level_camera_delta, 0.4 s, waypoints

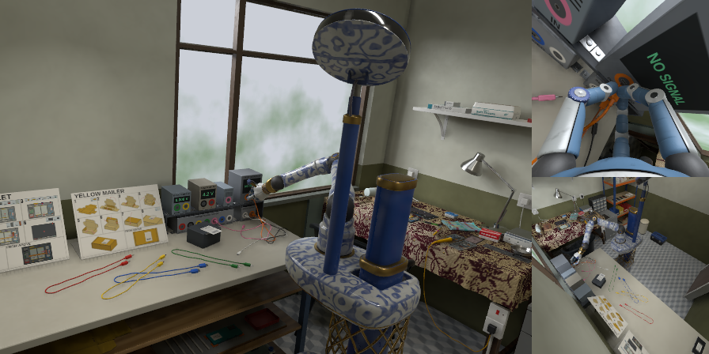R -25 667 2042, -53 55 65, 61 -29 74, 3, tips 0 -12 146, 2 1 141, -9 9 146. Base. Camera 818, 2 26 97, 100 -9 0

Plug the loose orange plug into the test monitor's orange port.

R495500505502499501497t500513493i496498498m515485487 B500500500
